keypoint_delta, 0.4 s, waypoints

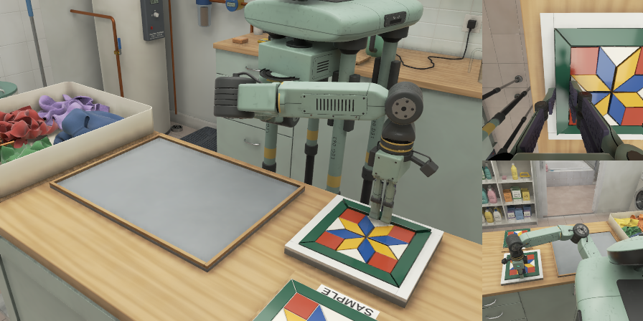R 317 530 802, 0 100 0, -60 0 -80, 23. Base. Camera 576, 1 46 89, 100 -1 0

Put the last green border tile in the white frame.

R500500500509500513492500488 B500500500
